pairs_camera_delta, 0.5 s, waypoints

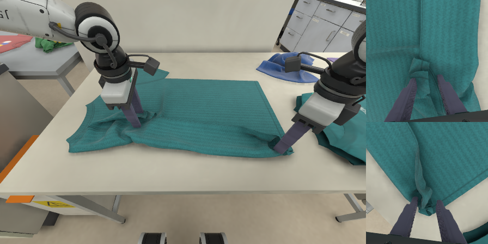R 274 56 385, 0 66 75, 75 -49 44, 40. L -146 -16 459, 0 55 84, 2 84 -55, 45. Base. Head 0 49. Camera 1179, 0 -66 -75

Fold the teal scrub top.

R: position x=+0 y=+0 z=+0 grip=-20 | L: position x=+0 y=-7 z=+5 rotation rx=-0.1 ry=+0.0 rz=+0.0 grip=-20 | base forward=+0 left=+0 turn_left=+0.0
